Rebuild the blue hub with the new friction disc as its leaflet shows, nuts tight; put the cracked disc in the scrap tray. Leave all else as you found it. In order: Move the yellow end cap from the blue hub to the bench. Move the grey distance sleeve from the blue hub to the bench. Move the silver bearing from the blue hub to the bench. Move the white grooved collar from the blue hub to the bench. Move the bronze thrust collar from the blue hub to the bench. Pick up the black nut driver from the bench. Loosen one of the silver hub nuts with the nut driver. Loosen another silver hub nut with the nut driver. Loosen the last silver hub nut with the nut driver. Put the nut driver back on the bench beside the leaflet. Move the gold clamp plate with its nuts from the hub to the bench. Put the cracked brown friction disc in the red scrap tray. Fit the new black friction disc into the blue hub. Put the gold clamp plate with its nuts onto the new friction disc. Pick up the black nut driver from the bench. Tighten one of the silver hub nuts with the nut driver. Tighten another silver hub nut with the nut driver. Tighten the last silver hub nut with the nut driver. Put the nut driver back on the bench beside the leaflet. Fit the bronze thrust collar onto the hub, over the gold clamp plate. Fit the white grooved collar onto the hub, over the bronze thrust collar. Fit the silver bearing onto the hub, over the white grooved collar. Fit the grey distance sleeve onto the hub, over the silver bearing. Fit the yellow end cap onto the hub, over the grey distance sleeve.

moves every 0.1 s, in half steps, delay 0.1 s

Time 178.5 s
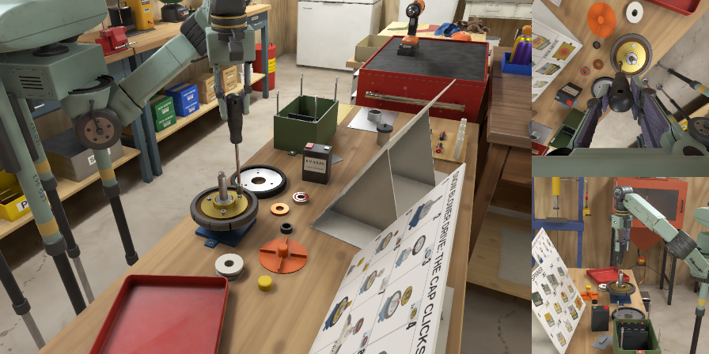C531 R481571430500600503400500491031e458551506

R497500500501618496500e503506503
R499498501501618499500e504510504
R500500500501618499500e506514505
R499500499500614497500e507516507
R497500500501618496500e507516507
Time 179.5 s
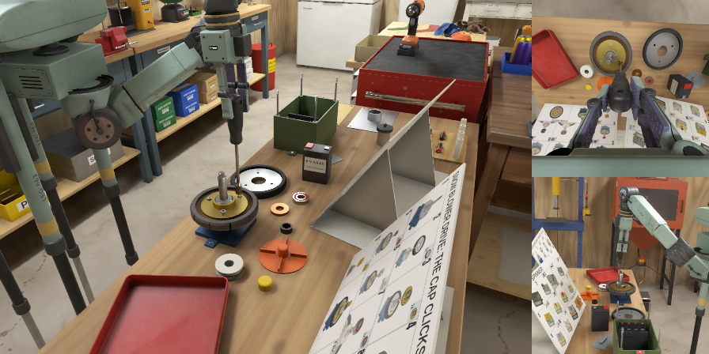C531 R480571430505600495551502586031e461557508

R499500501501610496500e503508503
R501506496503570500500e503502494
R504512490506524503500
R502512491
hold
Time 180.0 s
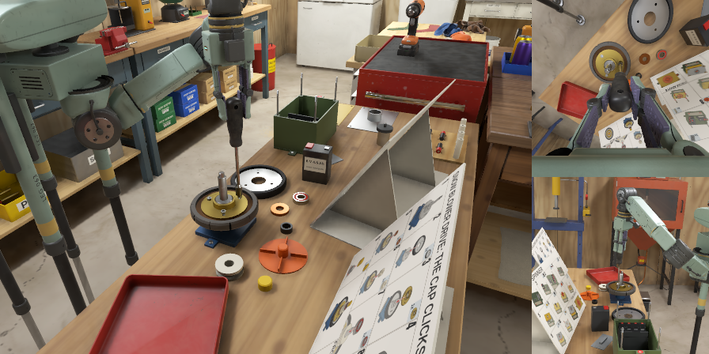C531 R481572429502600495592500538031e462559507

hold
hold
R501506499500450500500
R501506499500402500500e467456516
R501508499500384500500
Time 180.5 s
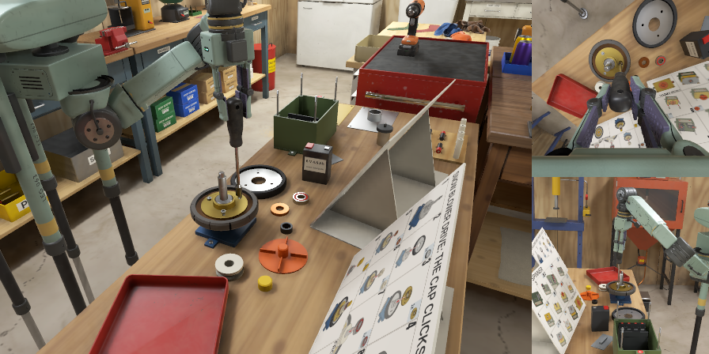C531 R481572428503600495580500559031e461557507

R501508499500380500500e469458504
R501508499501382501500e490480493
R503506500501378501500e497488489
R503508500501380501500e502494489
R503508500501380501500e497488489
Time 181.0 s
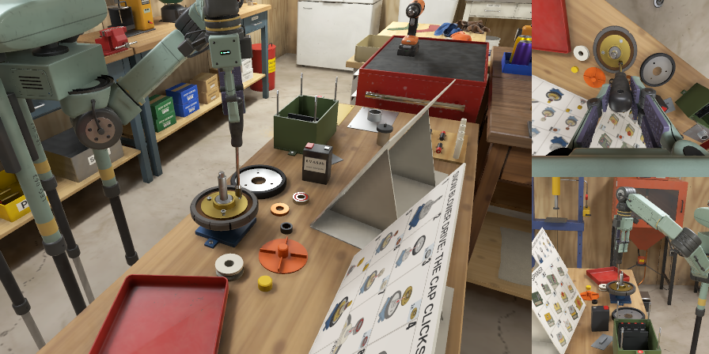C531 R481572428506600500483501599031e455548508

R503508500501380501500e497490489
R501508501501380501500e501498490
R501508501501380501500e505502491
R503508503501380501500e505504494
R503508503501380501500e506504497
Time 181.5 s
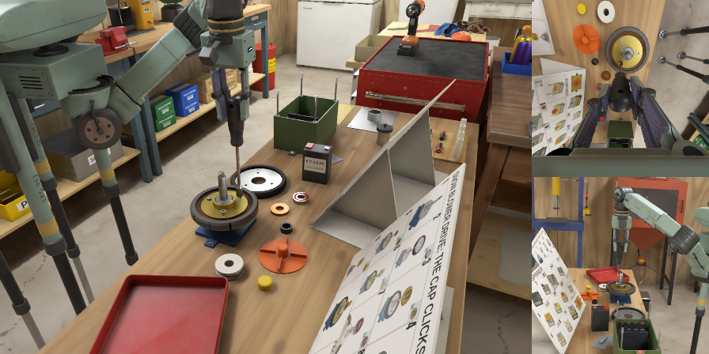C531 R481572428502600505404500529031e455546505

R500508503501380501500e504504498
R500508503501378501500e501502501
R500508503500380503500e500504506
R500508503500380503500e500504508
R500506500501382501500e499504510
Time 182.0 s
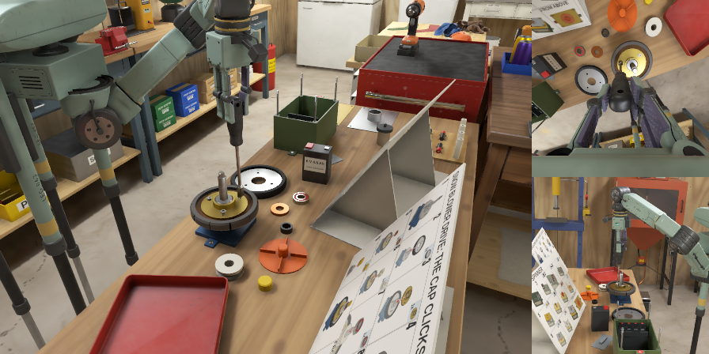C531 R481572429496600503431500428031e455546505

R500506500501378501500e496502513
R499506501501380501500e494502516
R499506501500378500500e494504519
R499506501500380500500e494504519
R500506500500380503500e494502516
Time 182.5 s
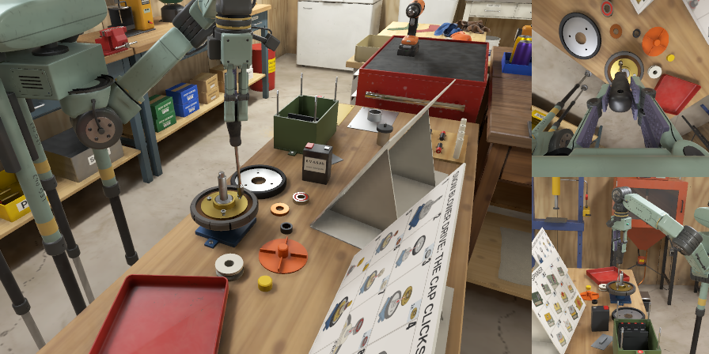C531 R481572429495600498533499406031e454546508

R500506500500378503500e492502515
R499506499500378500500e494502513
R497506500500390500500e496502513
R499498504497436500500
R498492509496492499500
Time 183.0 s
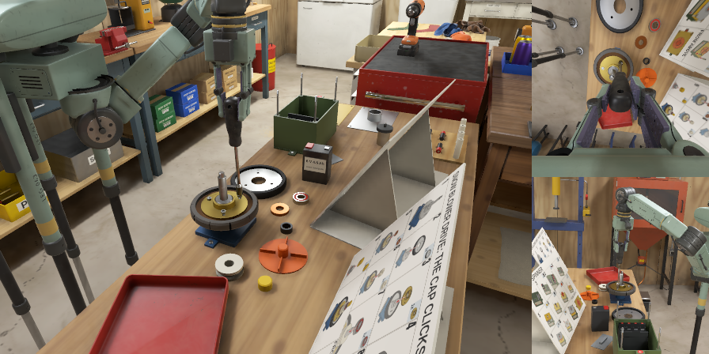C531 R481572429499600493598499481031e452546511

R496492507497550497500e523532502
R497496503500594497500
R503500500500614497500e540542480
R501500501500614497500
R499498501501616496500e519516482
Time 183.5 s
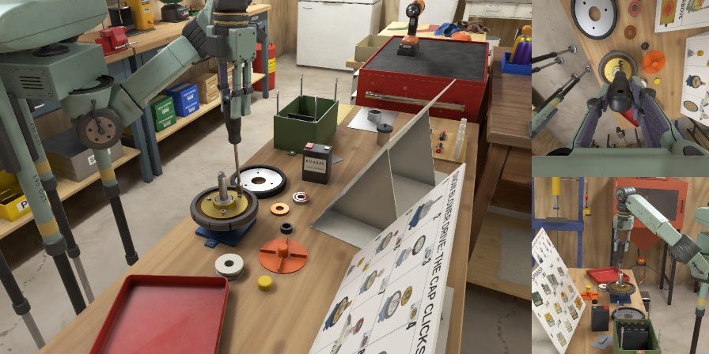C531 R481571430497600493565497424031e458554510

R500500500501618496500e502492486
R500500500501616496500e493482493
R501500501501616496500e491482495
R501500501501618496500e491484495
R501500499501618496500e491486495
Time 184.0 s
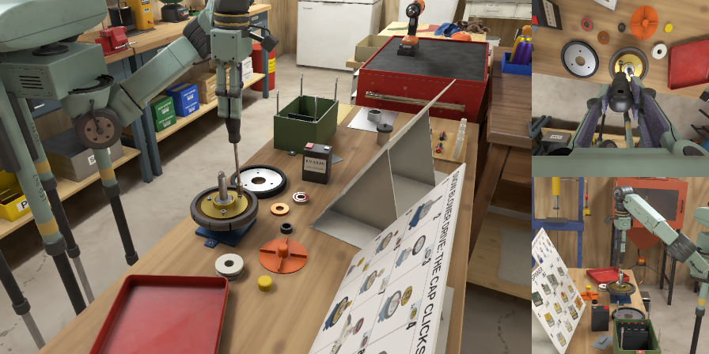C531 R481571430495600499462497408031e459553507

R501498499501618496500e493488496
R501498499500616497500e497492497
R500500500500618497500e499496499
R501500499501618496500e500500500
R501498499501618496500e501504501
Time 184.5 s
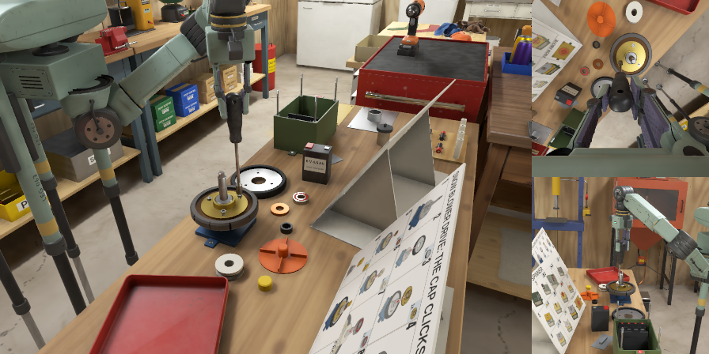C531 R481571430500600503400500492031e458551506

R499498499500618497500e503506503
R500500500500616497500e506512505
R500500500501614496500e507514504
R499500499501618496500e507514504
R499500499501618496500e507514504
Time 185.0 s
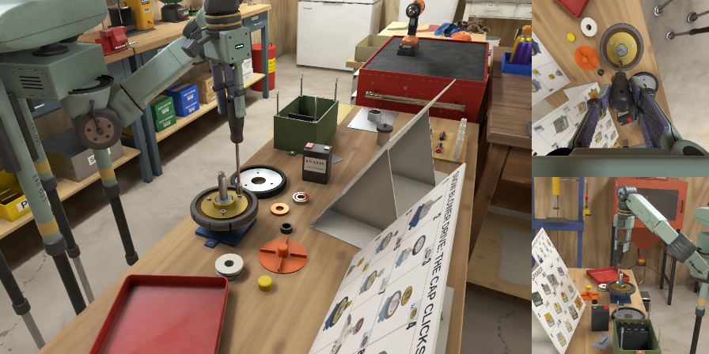C531 R481571430506600500447503585031e459553507

R499500499503616497500e509516505
R499500499503616497500e507516504
R499500499500618497500e506516505
R499500501500616497500e506514505
R499498501501616496500e504510504
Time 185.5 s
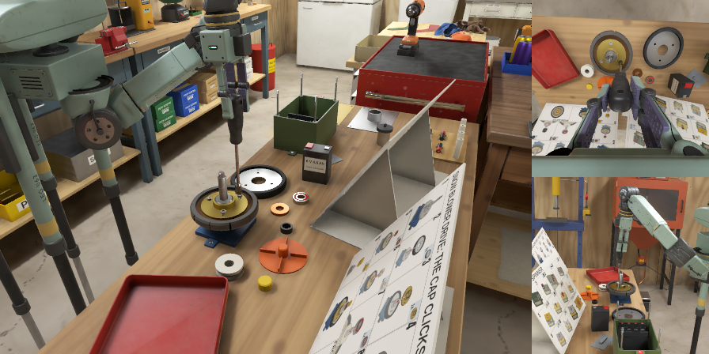C531 R480571430506600494552502585031e461558508

R499500499501608496500e504508501
R503508494503566500500e504504496
R504514490506524503500e504498490
hold
R500506497503500500500
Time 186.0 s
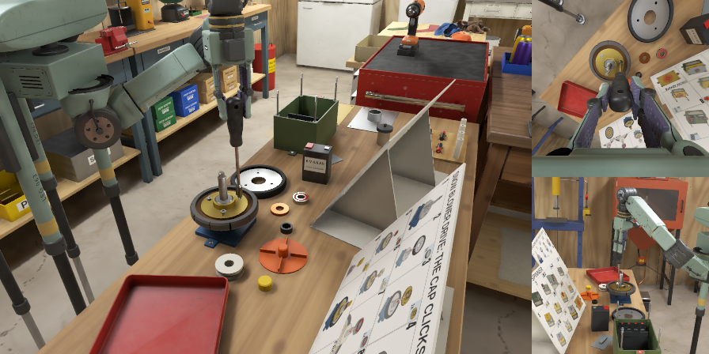C531 R481572428502600494592500538031e463559508

hold
hold
R503508500501450501500
R503508500501402501500
R501508499501382501500e459446509
R501508499503378500500e469456502
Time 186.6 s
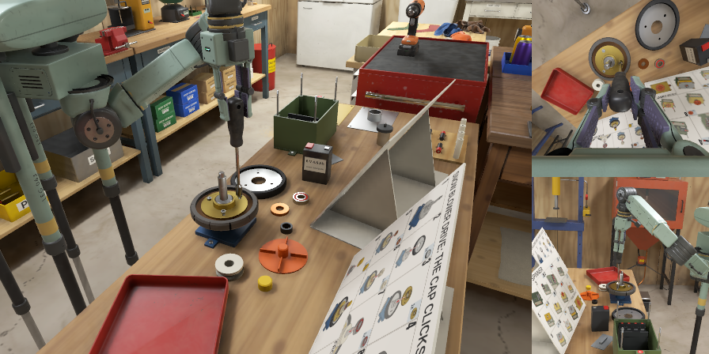C531 R481572428504600495574500567031e460554508

R503508500501378501500e483472495
R504508501501380501500e495488490
R503508503501380501500e505500488
R501508501501380501500e499492489
R501508501501380501500e495488490
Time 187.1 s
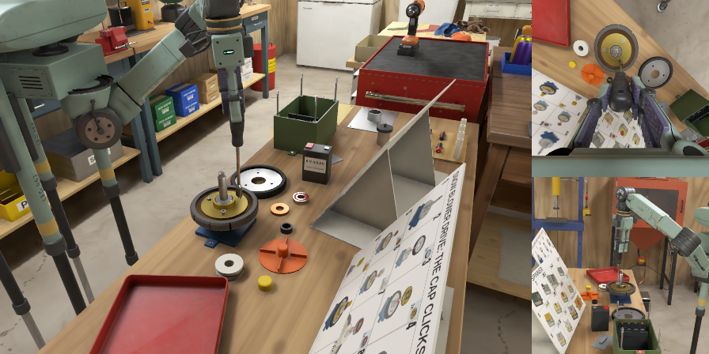C531 R481572428506600501473500596031e455548507

R501508501501380501500e501496490
R501508501501378501500e505502491
R500508503501378501500e505504494
R500508503501378501500e504504498
R500508503501380501500e503504500
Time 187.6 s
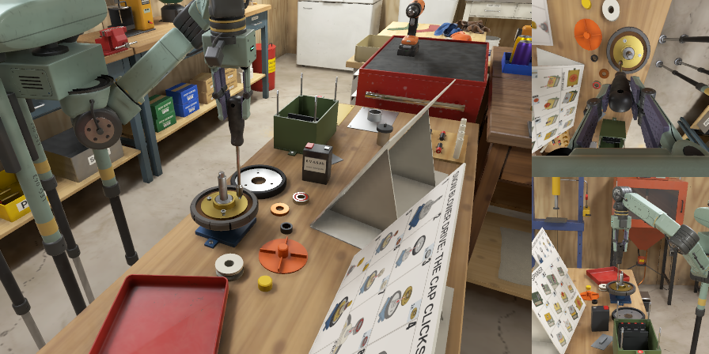C531 R481572428501600506402500519031e455546504

R500508503501380501500e503504503
R499506501501378501500e500504506
R499506501501380501500e499504510
R499508501501380501500e498504511
R499508501501378501500e496504513
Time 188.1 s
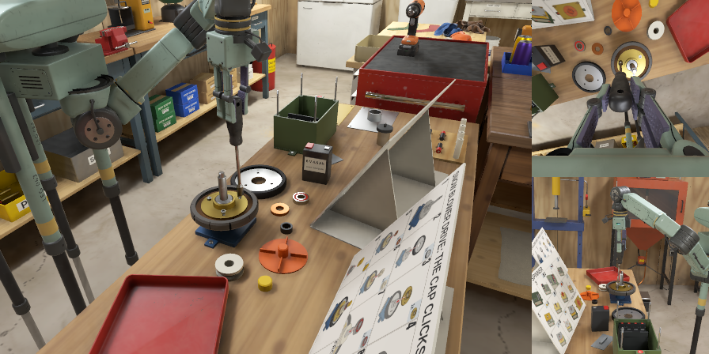C531 R481572429495600503439500421031e455546505

R499506499500378500500e495504514
R499506499500380500500e495502514
R499506499500378500500e495502514
R500506500500382500500e495502514
R501506499500382500500e495502514
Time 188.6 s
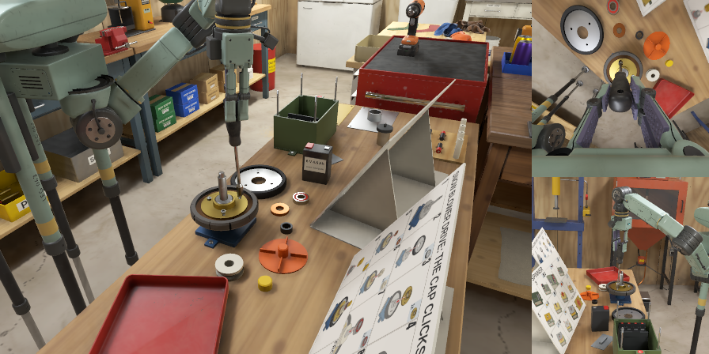C531 R481572429495600497545500411031e454546508

R501506499500380500500e495500512
R500506500500386500500e495500512
R500498503497436500500
R497492506496492499500
R495490506497550497500e523530502
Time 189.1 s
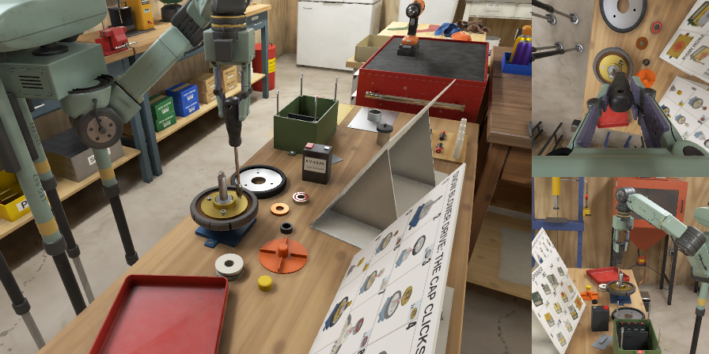C531 R481572429499600493598499482031e452546511

R496494504498594496500
R499500501500614497500e539542481
R500502503503614497500
R500500503501616496500e516514482
R500500503500618497500e500492492
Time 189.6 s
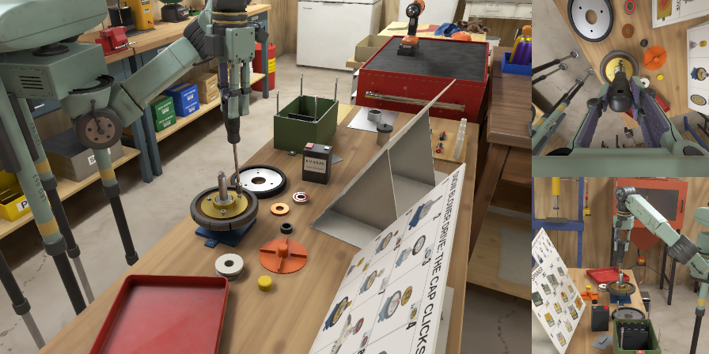C531 R480571430496600494556497417031e460555509

R500500503501614496500e491480495
R500500503501618496500e488478495
R501500501501618496500e491484495
R501498501500618497500e493486496
R503498500500616497500e494490497
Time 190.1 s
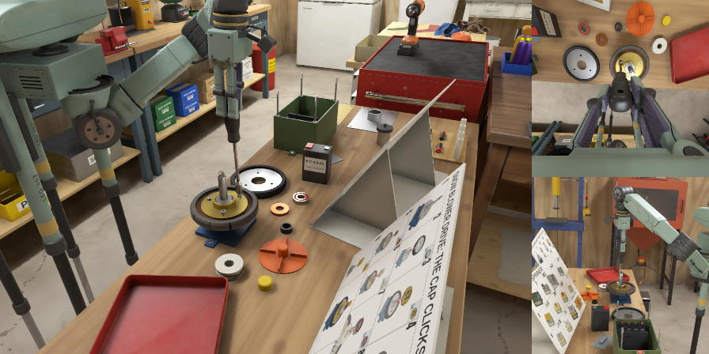C531 R480571430496600500451498413031e459552507

R504500501500618497500e496492496
R503500500501616496500e497496497
R501500499501614496500e500500500
R501498499501618496500e501502501
R501498499500618497500e506508503
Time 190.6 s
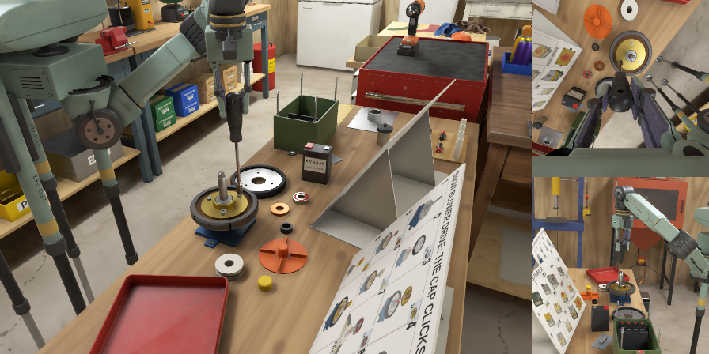C531 R481571430501600503400501503031e458550506

R501500499500618497500e506512505
R503500497503616497500e506512503
R500500497503616497500e509514502
R500500497500618497500e509516505
R500500497500618497500e507518507
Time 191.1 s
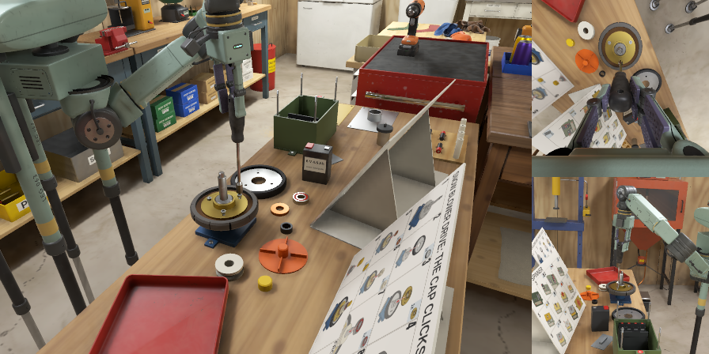C531 R481571430506600500457502590031e460553507

R499500499501618496500e507516504
R497498497501616496500e507514501
R499498499501618499500e507514501
R499500499501616499500e506512503
R499502499501610496500e504508501
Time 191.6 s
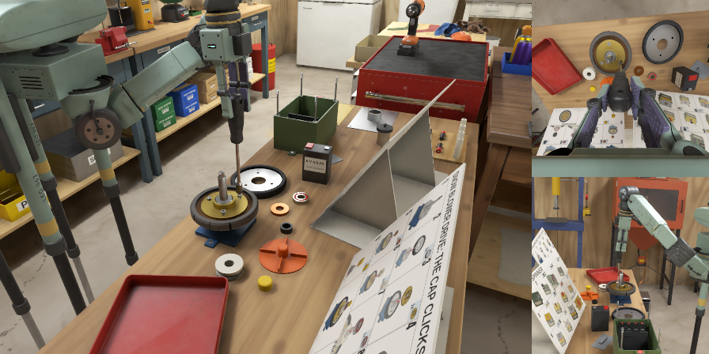C531 R481571429505600494561502579031e462558508

R500508494504568498500e504502496
R502512491506522503500e504498490
R502510491504504501500e502498491
Re500500497
hold
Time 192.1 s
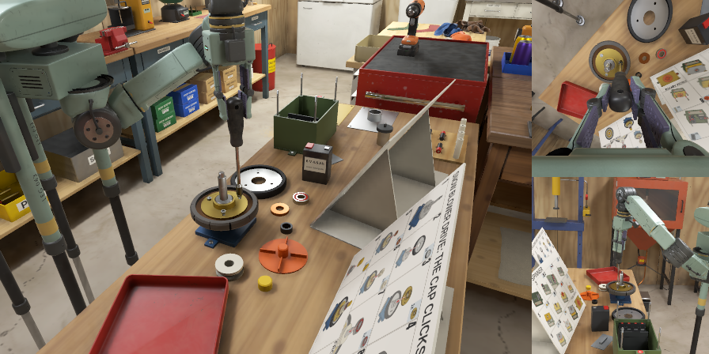C531 R481572428502600495593500538031e463558506

hold
R503506500499452501500
R503506500499404501500
R501506501500386500500e461450516
R504506501500384500500
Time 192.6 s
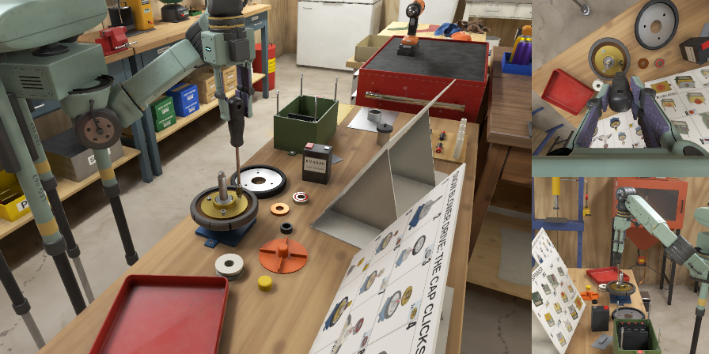C531 R481572428504600496575500566031e460554508

R504506501500384500500e483476501
R503506503500386500500e503500494
R503506503500386500500e505504491
R503506503500384500500e495490493
R500506503501382501500e491484495
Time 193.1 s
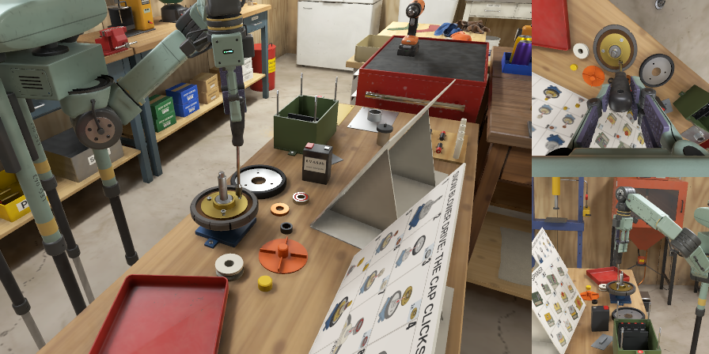C531 R482572428505600500480501598031e456548507

R500506503501384501500e497492494
R500506503501386501500e503500494
R500506503501386501500e503502494
R499506504501386501500e503502497
R497506503501386501500e503502500
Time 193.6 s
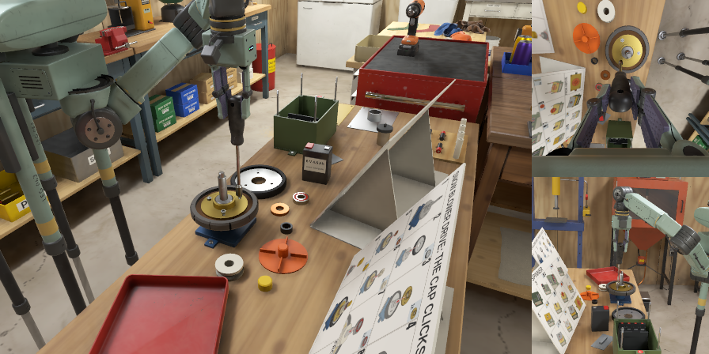C531 R482572429501600504404500528031e455546506

R499506501501386501500e503502500
R499506501501384501500e501502501
R497506500501386501500e500502503
R497506500501382501500e497502506
R497506500500382503500e498502509
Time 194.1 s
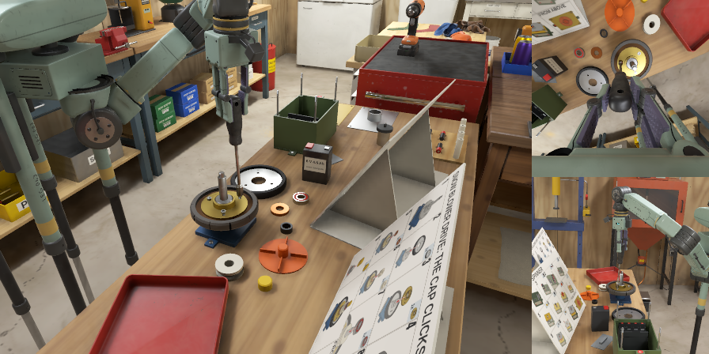C531 R481572429497600503427500431031e455546506

R500506500500384503500e499504510
R499506499500384503500e498502509
R500506497500384503500e496502510
R500506497500386503500e496502510
R500506497500382503500e496502510
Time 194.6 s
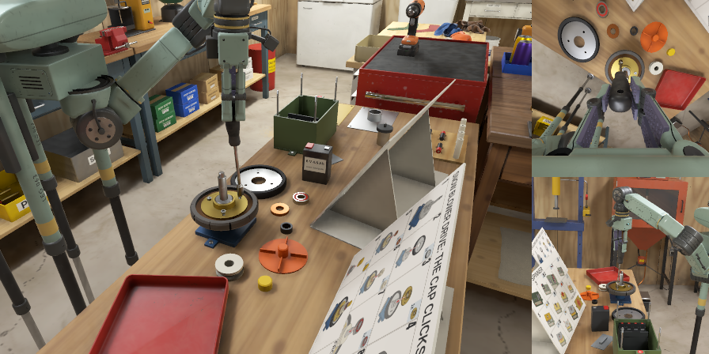C531 R480572429495600497525499403031e454546508

R500506497500384503500e496502510
R500504500499394501500e498504511
R498492509494438500500e505516518
R494482516491492498500e508524521
R494482513494548497500
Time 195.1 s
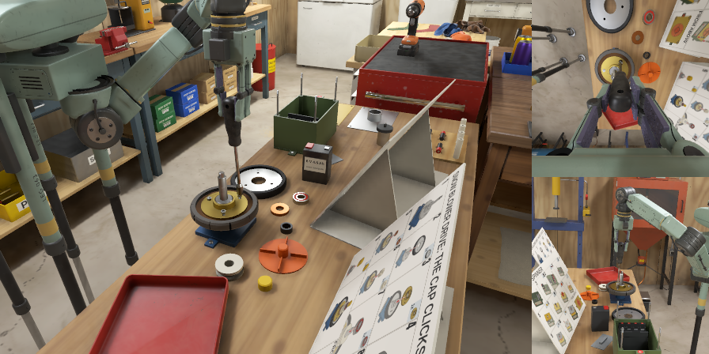C531 R480572429499600492592498460031e453547512

R495492509500590497500
R496500504503608494500
R495502509501612493500e522526490
R492500512503614494500e501502499
R491498513503612494500e489486506
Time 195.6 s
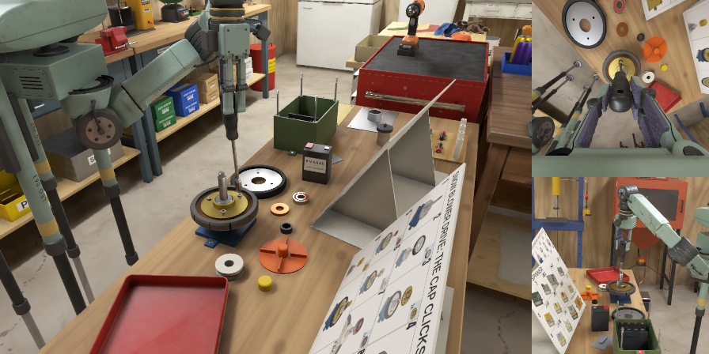C531 R479570432497600492538494408031e459556511

R489500512503610494500e485482508
R488500513503614494500e485484511
R486500512501614496500e486488509
R485498508500612494500e488490508
R483500507501610493500e490492508
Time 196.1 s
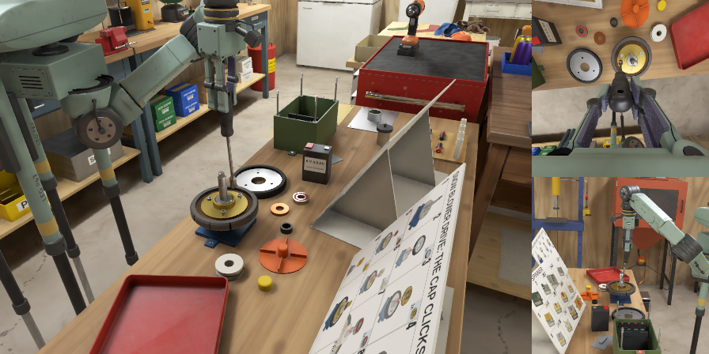C531 R476569435497600498437497422031e456552512

R482498505503612494500e493494507
R482498502503612494500e497498503
R481500497501614496500e500502503
R481500494501610496500e503504500
R481498491503612494500e506506497
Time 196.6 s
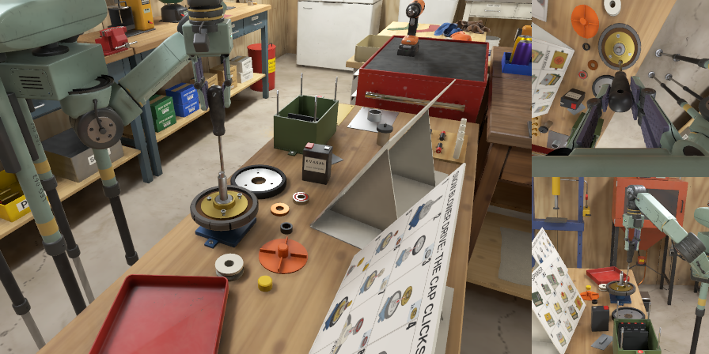C531 R471569436503600500401503515031e455551514

R482500490503612494500e508510497
R484500488501612496500e511512494
R485500487501614496500e512514492
R487498485503612494500e514514491
R489498485501612493500e514514491
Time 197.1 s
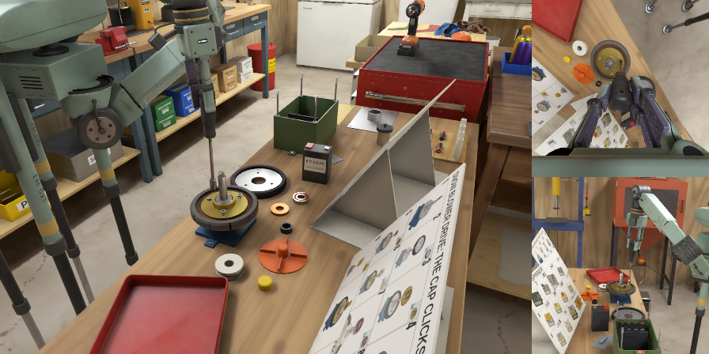C531 R466569433507600497465505593031e457554513

R489500485503612494500e514514494
R491500489501612496500e512514492
R492500490501614496500e511516494
R493500493501612493500e510514495
R496498496501604493500e507510498
